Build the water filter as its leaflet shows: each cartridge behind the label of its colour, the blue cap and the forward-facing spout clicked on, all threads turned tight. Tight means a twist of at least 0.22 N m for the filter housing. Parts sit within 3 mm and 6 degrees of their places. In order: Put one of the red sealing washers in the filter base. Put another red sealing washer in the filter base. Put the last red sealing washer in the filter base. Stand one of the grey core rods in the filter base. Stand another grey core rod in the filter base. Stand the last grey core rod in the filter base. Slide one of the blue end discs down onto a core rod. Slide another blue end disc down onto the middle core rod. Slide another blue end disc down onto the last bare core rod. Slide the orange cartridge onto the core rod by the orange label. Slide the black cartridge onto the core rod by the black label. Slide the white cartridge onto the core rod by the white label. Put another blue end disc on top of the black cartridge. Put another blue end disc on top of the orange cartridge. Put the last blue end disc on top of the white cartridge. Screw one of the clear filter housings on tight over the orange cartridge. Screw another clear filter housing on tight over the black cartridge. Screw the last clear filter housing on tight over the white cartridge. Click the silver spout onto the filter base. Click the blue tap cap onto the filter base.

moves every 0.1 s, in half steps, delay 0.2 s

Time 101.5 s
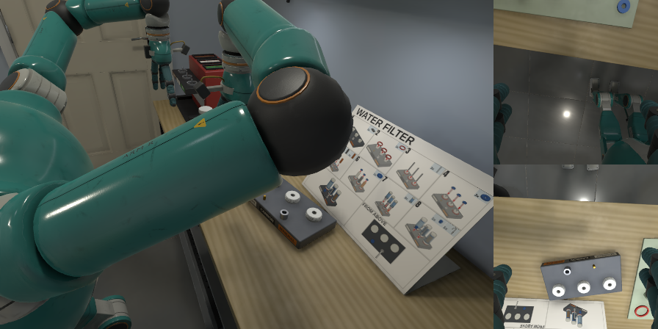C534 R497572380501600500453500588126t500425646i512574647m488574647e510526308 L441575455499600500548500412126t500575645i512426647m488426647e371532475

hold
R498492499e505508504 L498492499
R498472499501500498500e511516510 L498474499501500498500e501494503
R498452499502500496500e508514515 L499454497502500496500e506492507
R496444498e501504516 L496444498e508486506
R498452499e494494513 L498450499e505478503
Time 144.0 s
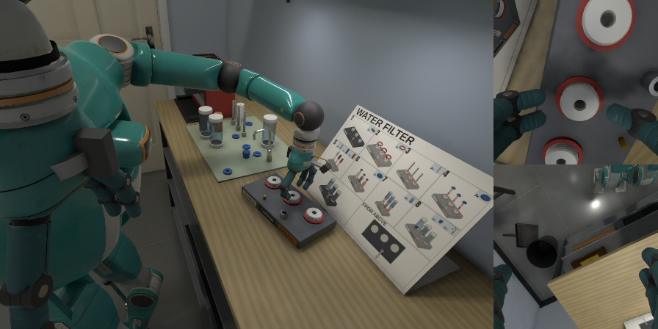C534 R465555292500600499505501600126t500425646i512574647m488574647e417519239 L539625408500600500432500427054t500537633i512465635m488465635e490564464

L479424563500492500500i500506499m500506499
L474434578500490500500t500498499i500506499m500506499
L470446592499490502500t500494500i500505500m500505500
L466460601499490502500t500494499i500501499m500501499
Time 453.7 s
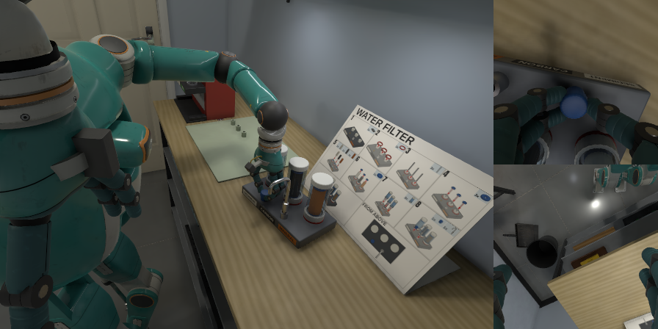C534 R465555292500600499505501600126t500425646i512574647m488574647e417519239 L517628407500600500432500573016t500517645i512483646m488485646e485560474

L499444502t500503500i500498500m500498500
L500414500t500503500i500497500m500497500
L500400500t500506500i500494500m500493500
L500390500m500493500
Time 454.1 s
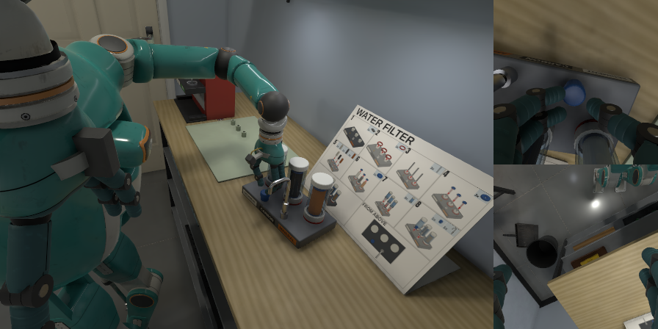C534 R465555292500600499505501600126t500425646i512574647m488574647e417519239 L517620408501600501432500573021t500520645i512481646m488483646e486557475

L498392499
L500392500t500510500i500490500m500489500
L500392500t500517500i500483500m500483500
L500390500
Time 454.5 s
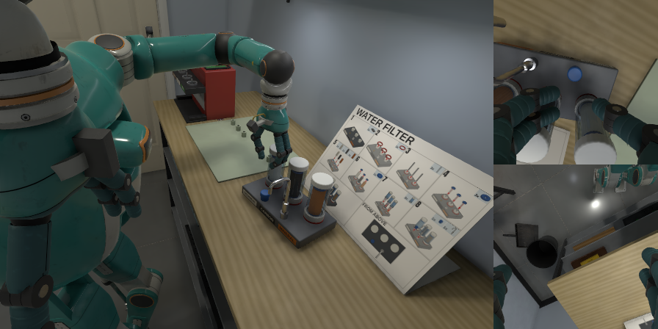C534 R465556292500600499505501600126t500425646i512574647m488574647e417519239 L517596408501600501432500573032t500525645i512476647m488476646e486546475

L501396498m500490500
L501412498
L500438500
L500466500
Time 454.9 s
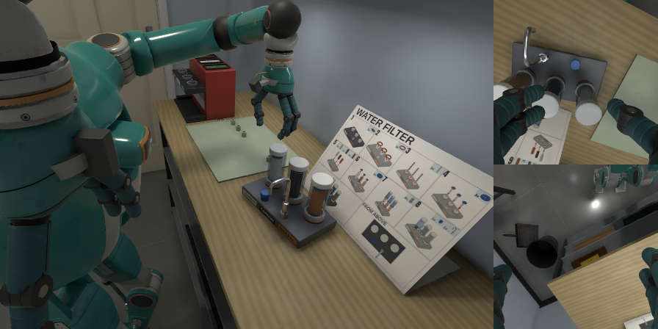C534 R465555292500600499505501600126t500425646i512574647m488574647e417519239 L517574408501600501432500573063t500541645i512460647m488460646e486535473

L500490500
hold
hold
hold
hold
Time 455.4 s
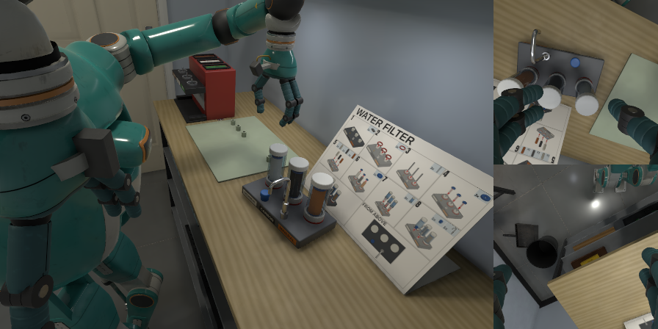C534 R465556292500600499505501600126t500425646i512574647m488574647e417519239 L517567408500600501432500573065t500542645i512460646m488459646e486531471

hold
L500502500
hold
hold
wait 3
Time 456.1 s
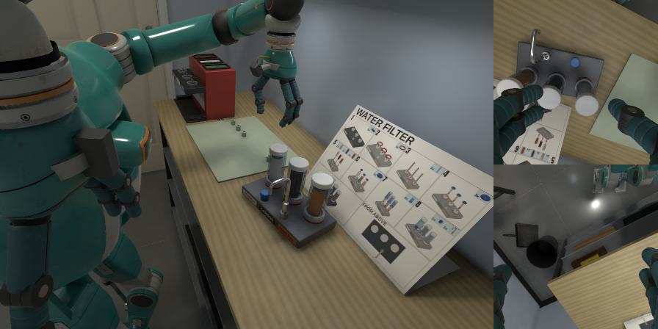C534 R465556292500600499505501600126t500425646i512574647m488574647e417519239 L517568408500600501432500573065t500542645i512460646m488459646e486531471

hold
hold
hold
hold
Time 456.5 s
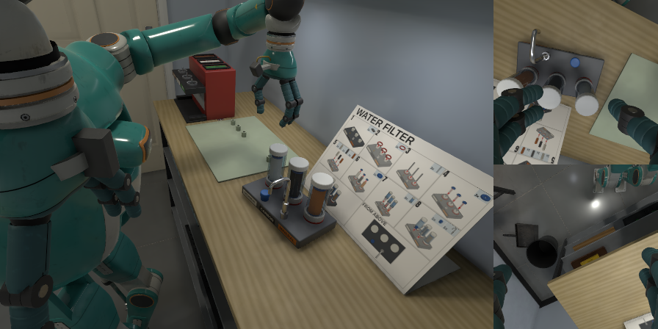C534 R465556292500600499505501600126t500425646i512574647m488574647e417519239 L517568408500600501432500573065t500542645i512460646m488459646e486531471

hold
hold
hold
hold
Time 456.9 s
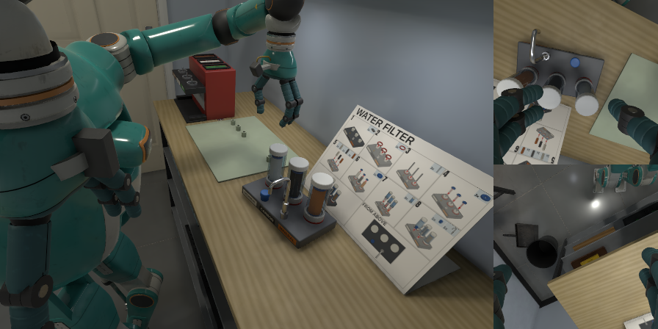C534 R465556292500600499505501600126t500425646i512574647m488574647e417519239 L517568408500600501432500573065t500542645i512460646m488459646e486531471

done
